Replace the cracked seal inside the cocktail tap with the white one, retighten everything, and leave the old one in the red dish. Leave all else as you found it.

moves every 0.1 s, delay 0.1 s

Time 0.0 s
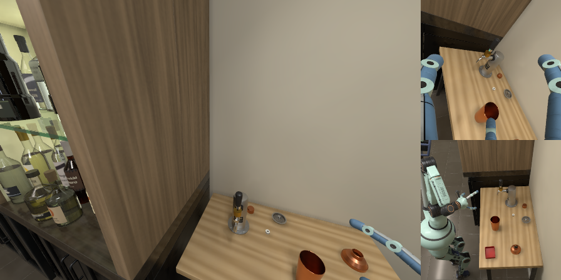C519 R572587297452535581585494553142t500418647i571541647m429541647e527522239

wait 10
R500500501499499501500t500501500i499500500m501500500
R499498503493496504500t500512500i490494500m510494500
R498497506486492506500
R497496510479489508500t500511499i491495499m509495499
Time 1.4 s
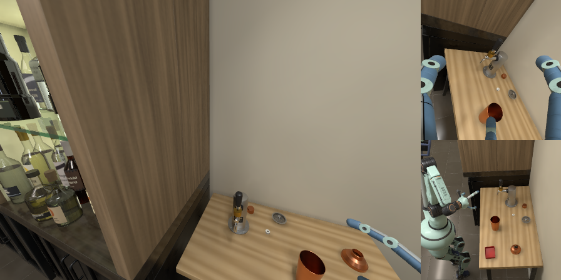C519 R571586298446541573581504558129t500428647i563536647m437536647e529521239

R497495514473487509500t500507499i491495499m509495499
R499495518471488506500t500506500i490495500m510495500
R500496520471489502500t500505500i490494500m510494500
R499497523471491499500t500506500i489494500m511494500
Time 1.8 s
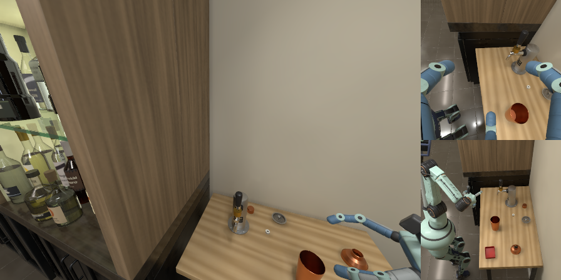C519 R570585305431560540568537563107t500436647i552530647m448530647e541520240

R498499526473493496500t500507500i490494500m510494500
R497500529476496492500t500508500i490494500m510494500
R496501532478497490500t500508500i490494500m510494500
R493502535480498487500t500508500i490494500m510494500
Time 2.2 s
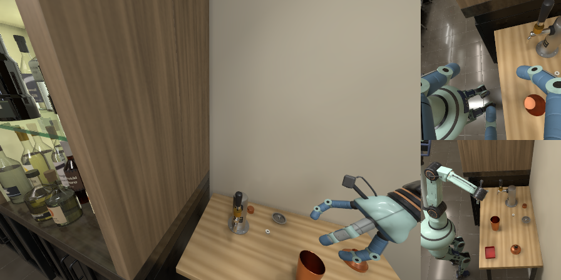C519 R569585316436576507568553550083t500445647i540523647m460523647e552521249

R491503537483500486500t500509500i491494500m509495500
R487504540486501484500t500510500i496497500m504497500
R483505541489502483500t500512500i496498500m504498500
R478506543492503483500t500508500i499500500m501500500
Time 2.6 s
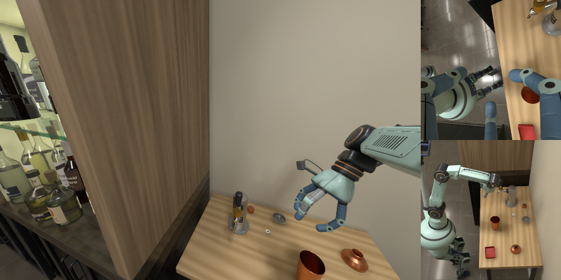C519 R564587333456589488581545538064t500456647i533519647m467519647e556525262

R475507544495504483500t500510498i484491495m516491495
R471508544498505483500t500504500i499499500m501499500
R466509543501506484500t500513497i485491495m515491495
R461510541504507485500t500500501i507504502m493504502
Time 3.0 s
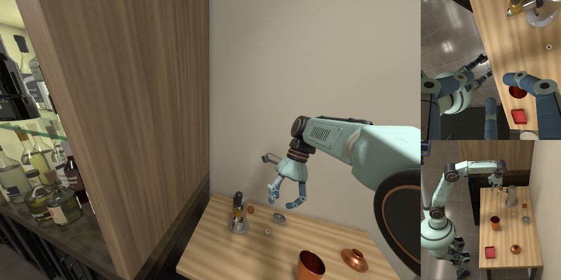C519 R552591352479597485592525530046t500466646i525514645m475515645e553531276

R458510539506507486500
R457509535507506488500
R459509530507506491500
R466507522507505494500
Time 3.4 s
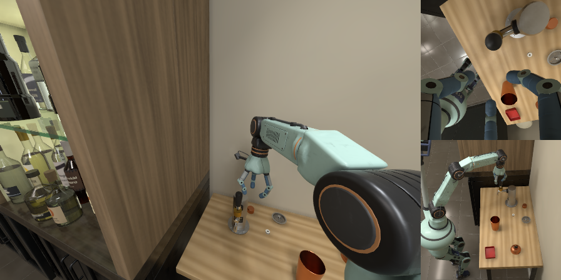C519 R535595368496600495597505522055t500465646i531518646m469518646e544537285

R475505514505504496500
R487502507503502498500
hold
R501500500
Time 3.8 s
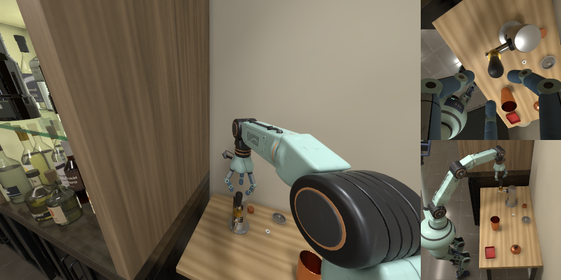C519 R528596372500600500598500519056t500464646i531518647m469518647e541539287

hold
hold
hold
R500509504t500505500i496498500m504498500
R500518507
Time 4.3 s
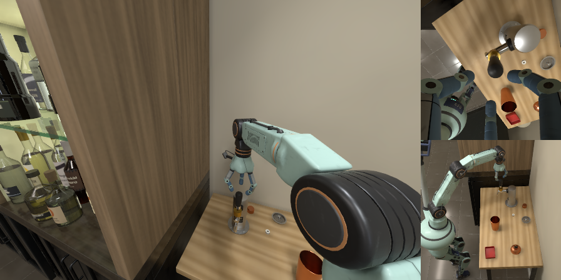C519 R528596373500600500598500519056t500464646i531518647m469518647e541539287

R500526507t500501500i499499500m501499500
R500528504t500507498i490494497m510494497
R500524502t500501500i499499500m501499500
R500517501t500510497i488493496m512493496
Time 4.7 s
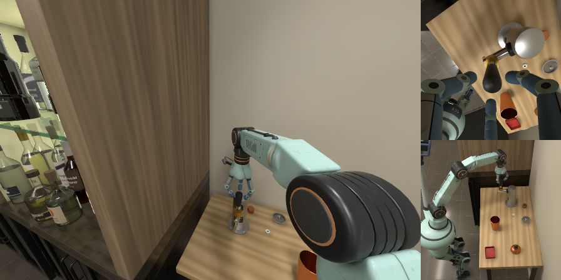C519 R528608375500600500598500519042t500471646i525514645m475515645e540541290

R500510500t500497501i503502501m497502501
Rt500497501
hold
Rt500503501i498499501m502499501
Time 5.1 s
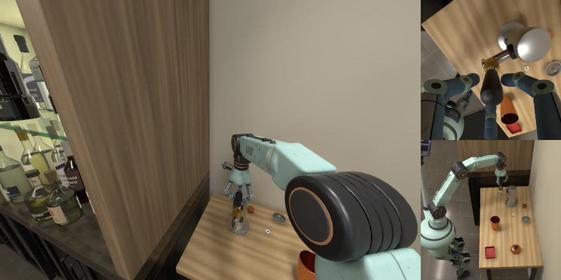C519 R528611375500600500598500519042t500470646i525514646m475515646e540541290

Ri497498501m503498501
Rt500505500
Rt500506500i496498500m504498500
Rt500505500i495497500m505497500
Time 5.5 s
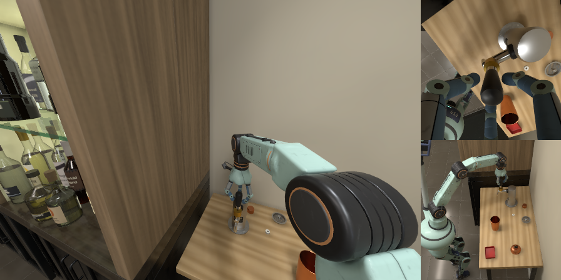C519 R528611375500600500598500519037t500474647i523513647m477513647e540541290

Rt500505500i495497500m505497500
Rt500505500i495497500m505497500
Rt500505500i499500500m505497500
Rt500505498i493496497m507496497
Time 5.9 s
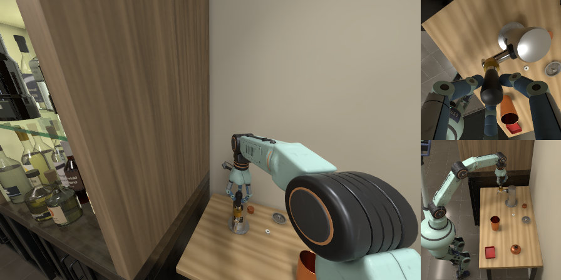C519 R528611375500600500598500519026t500480647i520511648m481511648e540541290

Rt500516492i479488488m520488488
Rt500521488i472484482m527484482
Rm526485483
Rt500519489
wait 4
R500498500
hold
hold
R500498500500498500500
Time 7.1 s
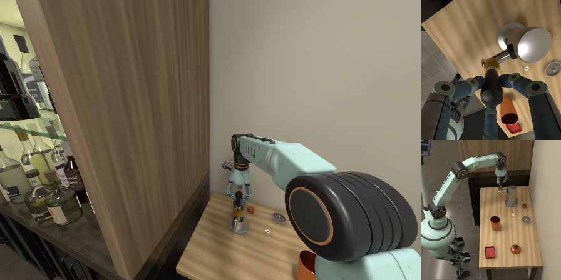C519 R528611375500600500598500519023t500482646i518510646m483510646e540541290

R501498500500494500500
R501498500500488500500
R501498499500481500500t500519490m527487483
R501498499500467501500t500522488i472483481m531487480
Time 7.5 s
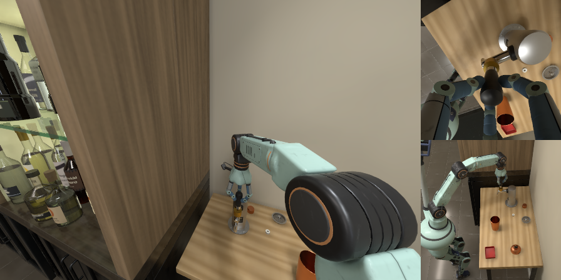C519 R528611375500600500595500532023t500482646i516511646m481508646e540541290

R501498498500453501500t500525486i471480478m535487476
R502498498500447500500t500527483i470477474m539487472
R502498499500446500500
R502498499500445500500
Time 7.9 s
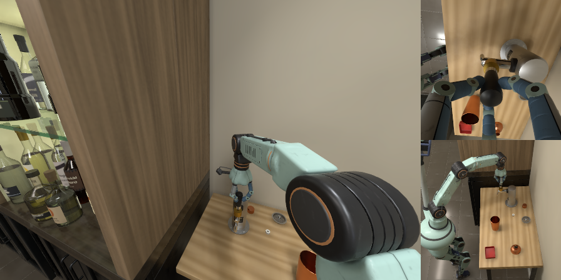C519 R528611375500600500554500584022t500482646i516511646m482508646e541541289

R502498500500446500500m537485473
R502498500500447500500
R501498501500447500500
R501498501500446500500
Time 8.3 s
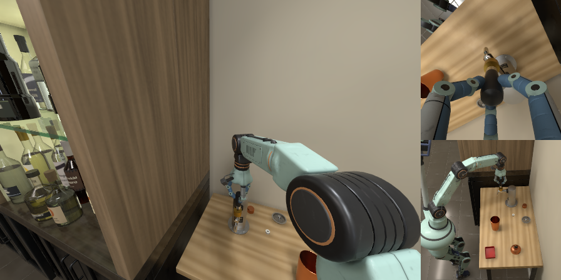C519 R529611375500600500476500597022t500482646i518509646m483510646e541541289

R501498501500447500500
R501498501499447500500
R500498501499446500500
R500498501500446500500i465481474m534482474
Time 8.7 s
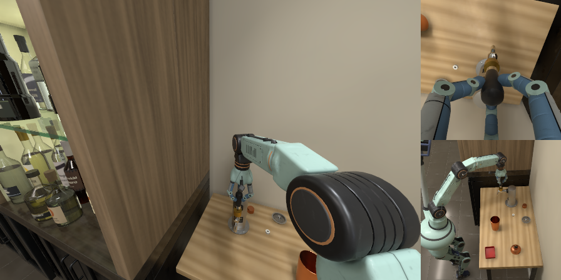C519 R529611375500600500414500550022t500482645i519509646m484510646e541541290

R500498501500447500500
R500498501500447500500
R500498500500447500500
R500498500500447500500
